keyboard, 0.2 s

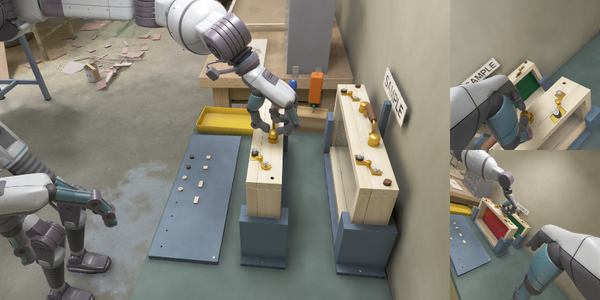R -282 436 360, 27 96 11, 90 -30 33, 119, tips 21 -14 152, 30 130 154, 6 130 155. L 88 511 713, 0 100 2, -93 0 36, 4, tips 25 -40 133, 27 -75 135, 9 -54 92. Base. Camera 783, -4 62 79, 100 6 0

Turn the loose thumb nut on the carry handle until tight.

L> d1 e16 x1
